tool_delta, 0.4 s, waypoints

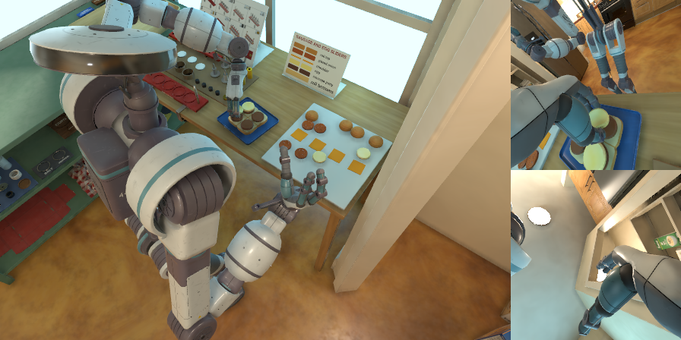R 73 689 472, -3 -91 42, 44 -39 -81, 119, tips 21 -14 152, 30 130 154, 6 130 154. L -136 1069 1038, 1 100 -2, 6 2 100, 46, tips 21 -25 153, 34 -92 155, 9 -92 155. Base. Camera 1998, -4 83 55, 100 5 0

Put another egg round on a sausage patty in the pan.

R499501501500500500500t500500500i500500500m500500500 L503506501497502500499t500500500i500501499m500501500 B500500500
